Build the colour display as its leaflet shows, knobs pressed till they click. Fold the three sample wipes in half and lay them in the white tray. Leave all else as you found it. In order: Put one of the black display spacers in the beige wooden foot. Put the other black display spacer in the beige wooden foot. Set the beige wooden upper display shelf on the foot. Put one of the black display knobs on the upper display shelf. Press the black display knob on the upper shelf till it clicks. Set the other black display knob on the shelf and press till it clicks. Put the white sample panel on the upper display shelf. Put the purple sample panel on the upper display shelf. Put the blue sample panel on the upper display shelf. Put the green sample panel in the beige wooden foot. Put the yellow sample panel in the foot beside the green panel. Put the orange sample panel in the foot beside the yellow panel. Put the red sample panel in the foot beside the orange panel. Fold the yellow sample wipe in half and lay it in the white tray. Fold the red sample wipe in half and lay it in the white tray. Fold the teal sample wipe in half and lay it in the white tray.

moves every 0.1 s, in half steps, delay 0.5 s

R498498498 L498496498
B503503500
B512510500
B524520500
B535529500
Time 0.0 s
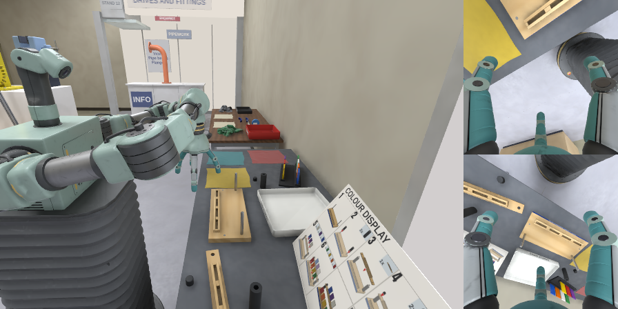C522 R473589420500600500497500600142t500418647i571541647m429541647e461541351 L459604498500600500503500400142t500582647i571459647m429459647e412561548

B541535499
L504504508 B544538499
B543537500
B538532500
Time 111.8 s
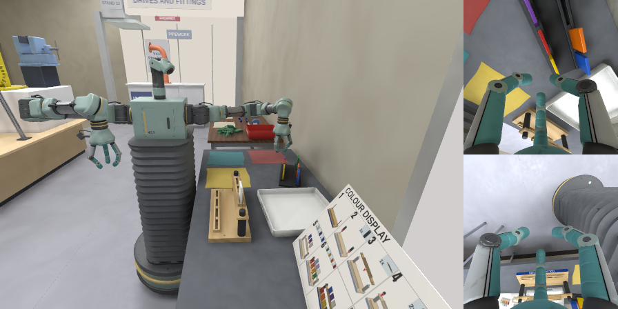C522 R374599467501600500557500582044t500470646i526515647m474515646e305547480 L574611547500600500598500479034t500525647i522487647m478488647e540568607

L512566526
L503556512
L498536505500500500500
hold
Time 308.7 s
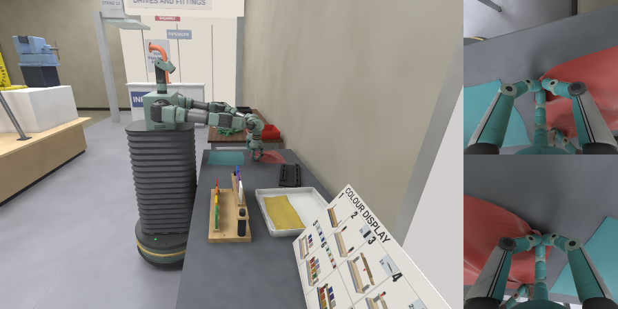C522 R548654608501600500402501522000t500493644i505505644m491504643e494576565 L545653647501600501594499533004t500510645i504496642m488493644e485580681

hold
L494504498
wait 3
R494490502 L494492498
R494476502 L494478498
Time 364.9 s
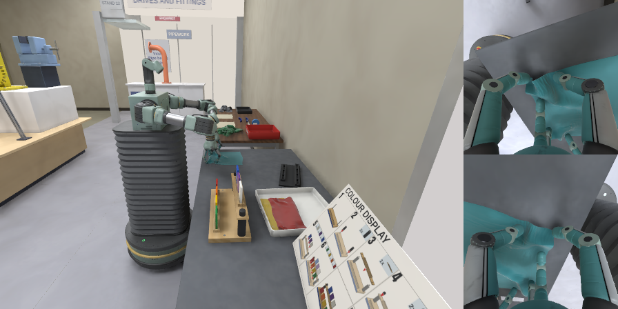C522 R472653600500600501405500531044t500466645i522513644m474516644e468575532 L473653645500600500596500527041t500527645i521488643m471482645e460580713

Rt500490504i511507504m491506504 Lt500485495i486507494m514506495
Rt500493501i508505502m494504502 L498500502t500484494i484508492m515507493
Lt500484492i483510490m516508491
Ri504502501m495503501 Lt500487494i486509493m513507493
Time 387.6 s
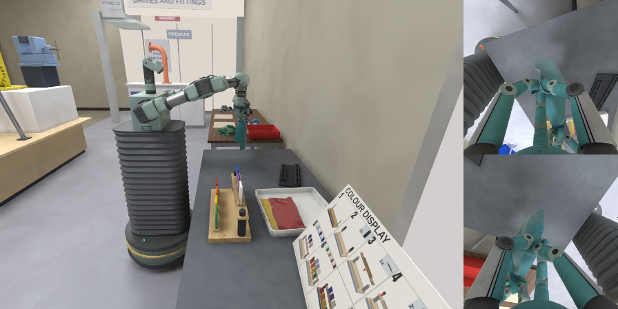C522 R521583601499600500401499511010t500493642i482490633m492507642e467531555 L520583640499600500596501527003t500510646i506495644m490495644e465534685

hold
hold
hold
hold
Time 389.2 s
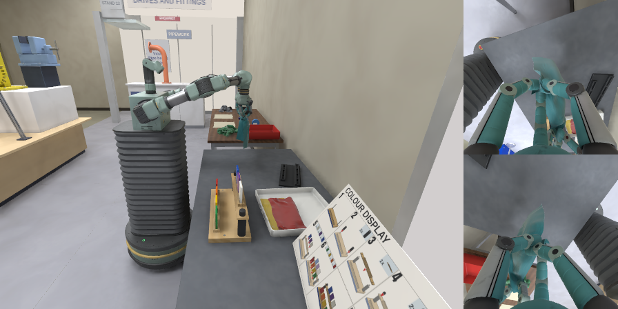C522 R524581601500600500401500511010t500493642i482490633m492507642e467530560 L523581640500600500596500528003t500510646i506495644m490495644e465532680

B502486501
R496498494 B503479501
B504473501
B504467501
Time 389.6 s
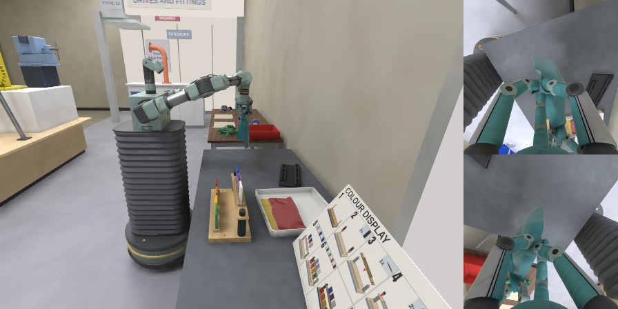C522 R524581601500600500401500511010t500493642i482490633m492507642e467530559 L523581640500600500596500528003t500510646i506495644m490495644e465532679

B505461502
B506456502
B507451502
B507447502
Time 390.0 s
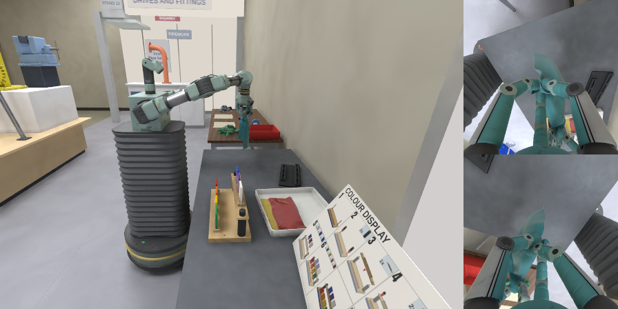C522 R525581596500600500401500511010t500493642i482490633m492507642e468530554 L524581634500600499596500528003t500510646i506495644m490495644e466532674

B508443503
B508439503
B509436503
B509433503
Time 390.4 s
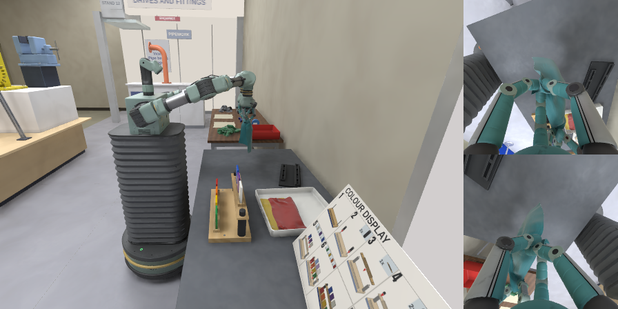C522 R528581579500600500401500510010t500493642i482490633m492507642e470530539 L527581617500600500596500528003t500510646i506495644m490495644e468532659

B509431503
B509430503
B510429503
B510429503
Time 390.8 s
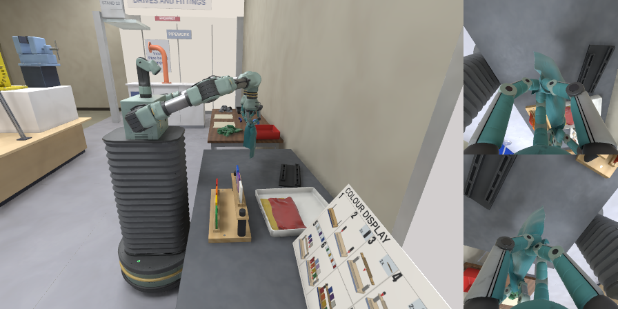C522 R532581555500600500400500509010t500493642i482490633m492507642e475530515 L531581593500600500596500529003t500510646i506495644m490495644e472532635

B510429503
B510430503
B509431503
B509434503
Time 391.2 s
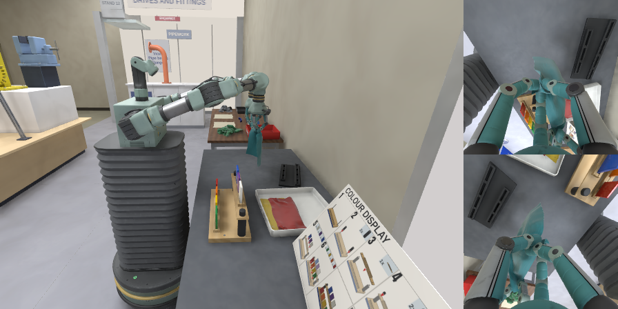C522 R537581526500600500400500508010t500493642i482490633m492507642e480530487 L536581565500600500595500530003t500510646i506495644m491495644e476532607

B509436503
B508439502
B507443502
B507448502
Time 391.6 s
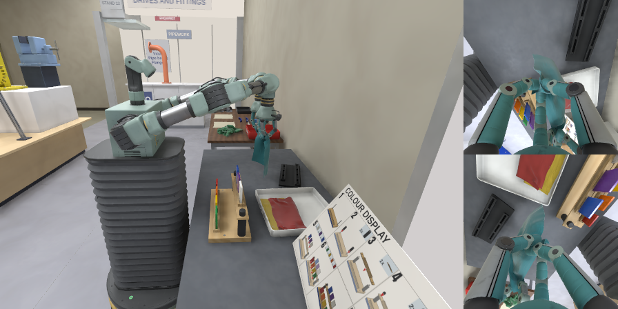C522 R543581497500600501400500507010t500493642i482490633m492507642e487530458 L541581536500600500595500531003t500510646i506495644m491495644e481532577

B507452502
B506457502
B505462502
B504468502
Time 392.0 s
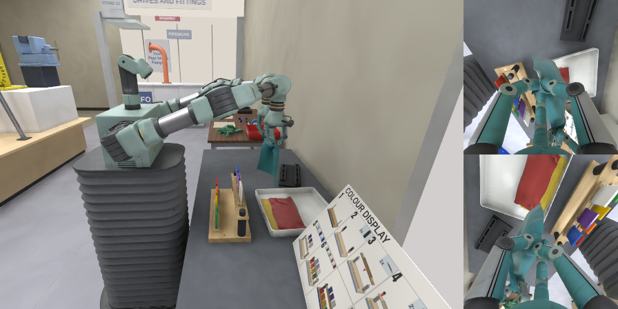C522 R549581468500600501400500507010t500493642i482490633m492507642e493530425 L547581507500600500595500532003t500510646i506495644m491495644e487532545

B504474501
B503480501
B502486501
B501493500
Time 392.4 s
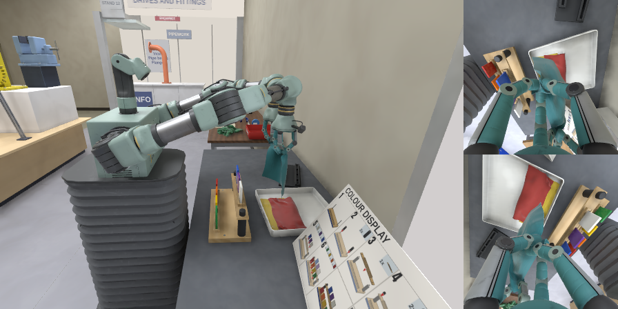C522 R553581451500600501400500506010t500493642i482490633m492507642e498530407 L550581489500600500595500532003t500510646i506495644m491495644e490532527

hold
hold
hold
hold
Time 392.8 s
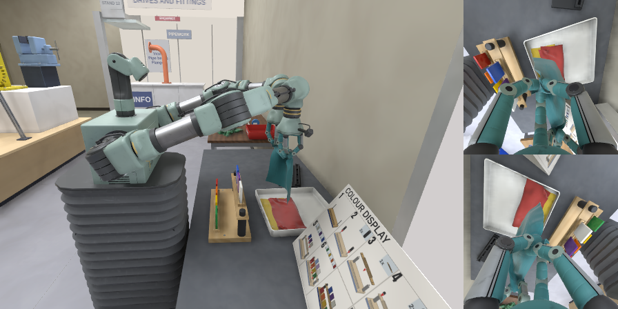C522 R555581443500600501400500506010t500493642i482490633m492507642e499530399 L552581481500600500595500533003t500510646i506495644m491495644e492532519

hold
hold
hold
hold
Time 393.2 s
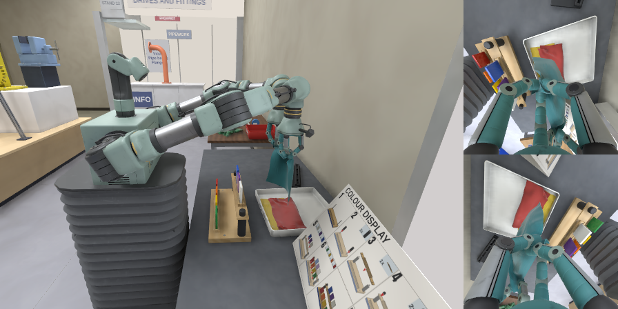C522 R555581442500600500400500506010t500493642i482490633m492507642e500530397 L552581481500600500595500533003t500510646i506495644m491495644e492532517

hold
hold
hold
hold
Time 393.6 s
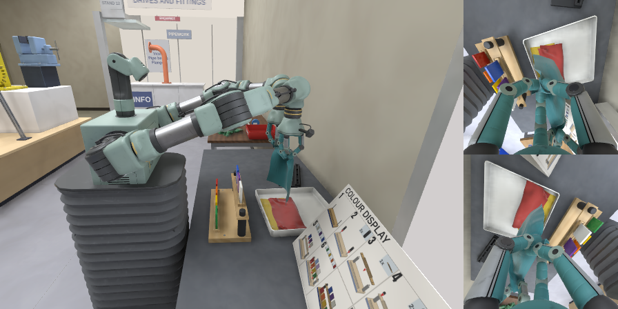C522 R555581442500600501400500506010t500493642i482490633m492507642e500530397 L552581480500600500595500532003t500510646i506495644m491495644e492532517

R494504498 L494504498
R492512495 L490512497
R490524493500502500500 L486526495500502500500
R489534491500504500500 L482534493
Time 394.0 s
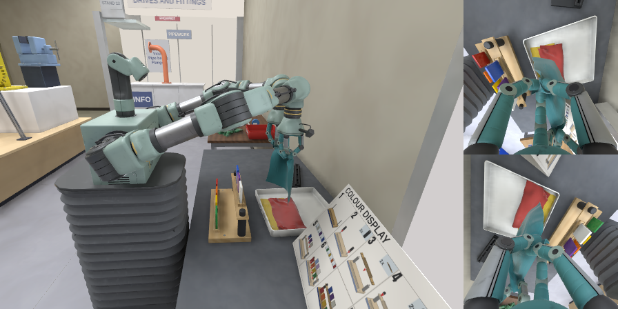C522 R555581442500600500400500506010t500493642i482490633m492507642e500530397 L552581481500600500595500532003t500510646i506495644m491495644e492532517

R487540491 L481540491
R487542489500504500500 L481542491500502500500
R489542489 L483544491
R489544491498504498500 L483544491500504500500
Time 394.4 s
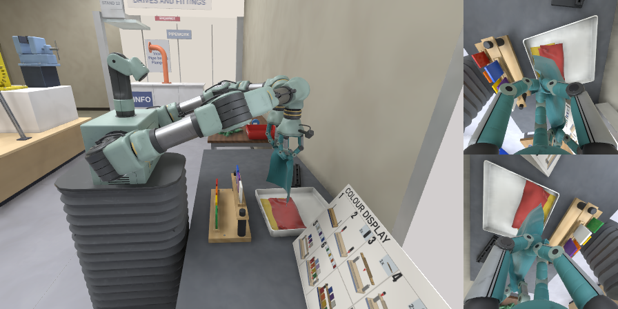C522 R555582442500600500400500506010t500493642i482490633m492507642e500530397 L552582480500600500595500532003t500510646i506495644m491495644e492533518

R492546493498504500500 L486544493
R496546496500504500500 L492546495
R502544498500504500500 L500544498500502498500
R508542499500504498500 L508542499500502498500
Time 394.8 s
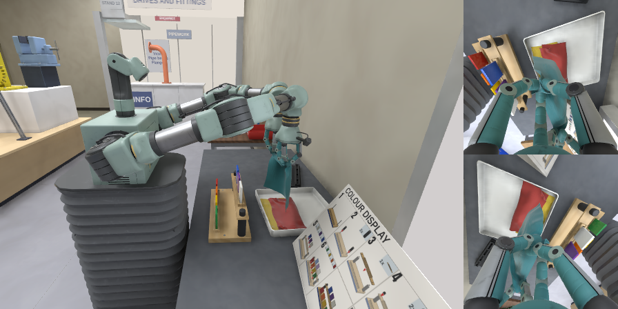C522 R553588440500600500400500508010t500493642i482490633m492507642e501533393 L549588479500600500595500531003t500510646i506495644m491495644e493536521

R518530499500504494500 L520530501500504494500
R528520500501506490500 L532518502501504490500
R534508502501506486500 L540508503501502486500
R536504503501506486500 L542506503501502484500
